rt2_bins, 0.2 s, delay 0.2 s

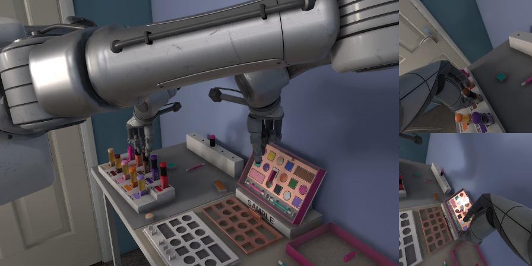R 524 -260 250, 0 0 -100, 92 39 -1, 14, tips 15 30 134, 17 72 136, 7 47 80, -11 43 71. L 515 179 117, 0 0 -100, -20 -98 0, 25, tips 15 -30 134, 26 -71 135, 7 -72 135, -11 -43 71. Camera -79 -683 614, 64 66 -39, 71 -71 -3

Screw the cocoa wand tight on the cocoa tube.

0 128 128 128 128 128 128 222 128 128 128 128 128 128 128 128 128 128 128 128 128 129 128 128 129 216 193 128 128 128 128 128 128 128 128 128 128 128 128
